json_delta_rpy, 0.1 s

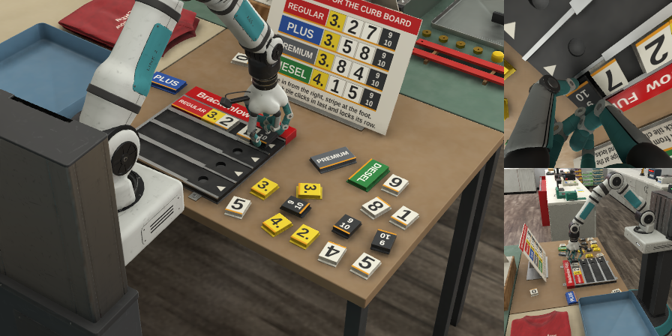R 593 -36 45, 6 0 -100, 100 -8 6, 50, tips 0 -37 149, -20 7 93, 18 25 148, -18 25 147, 13 4 121. Base. Camera -823 -895 1280, 65 42 -63, 54 -84 0

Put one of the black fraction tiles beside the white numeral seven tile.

{"arm": {"position": {"x": 0.1, "y": 6.2, "z": -0.5}, "grip": 0.22}}
